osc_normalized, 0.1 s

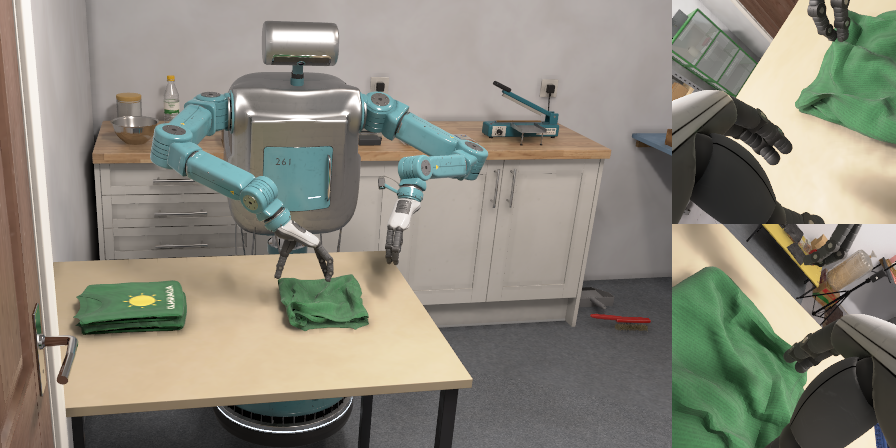R 574 -58 93, 12 -1 -99, 17 98 1, 96, tips 16 -12 123, 21 106 124, 4 107 125. L 522 184 115, 1 -1 -100, -88 47 -1, 60, tips 15 -9 124, 21 -84 125, 4 -84 125. Base. Camera 2236 -378 856, -91 22 -35, 21 98 5

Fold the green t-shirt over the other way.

[0.011, -0.011, 0.002, 0.003, 0.015, -0.116, -1.00, 0.000, 0.000, 0.000, 0.000, 0.000, 0.000, 0.000, 0.000, 0.000, 0.040, -0.048, -0.012, -0.002, -0.003, 0.010, -0.24, 0.000, 0.000, 0.000, 0.000, 0.000, 0.000, 0.000, 0.000, 0.000, 0.000, 0.000, 0.000]
